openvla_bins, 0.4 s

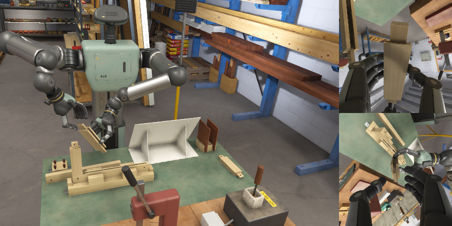R -391 36 1183, 29 64 71, 27 -77 58, 41, tips 0 -31 145, 23 29 147, 0 29 147, -23 29 147. L -343 130 1298, -27 77 -58, 92 2 -39, 42, tips 0 30 144, 23 -29 146, 0 -29 146, -23 -29 147. Base. Camera 1033, 7 -89 -44

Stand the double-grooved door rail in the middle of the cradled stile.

136 145 147 128 126 121 85 128 128 128 128 128 128 128 128 128 128 128 128 128 128 128 128 128 128 54 128 128 128 128 128 128 128 128 128 128 128 128 128 128 128
